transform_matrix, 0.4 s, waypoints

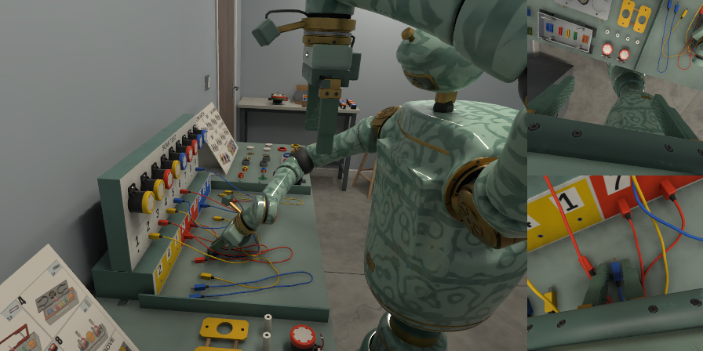R 559 -166 29, 68 -18 -71, -25 -97 0, 21. L 348 220 491, 0 0 -100, 0 -100 0, 110. Base. Camera 431 711 620, -1 -93 -38, -100 0 4
right matrix: 0.687 -0.254 0.681 0.559 -0.179 -0.967 -0.181 -0.166 0.704 0.003 -0.710 0.029; gripper: 0.021
left matrix: 1.000 0.004 -0.001 0.348 0.004 -1.000 -0.002 0.220 -0.001 0.002 -1.000 0.491; gripper: 0.110
base: 0.000 0.000 0.000

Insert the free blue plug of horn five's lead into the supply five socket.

right matrix: 0.687 -0.252 0.682 0.559 -0.178 -0.968 -0.179 -0.166 0.705 0.002 -0.709 0.016
left matrix: 1.000 0.004 0.000 0.348 0.004 -1.000 -0.002 0.220 0.000 0.002 -1.000 0.491
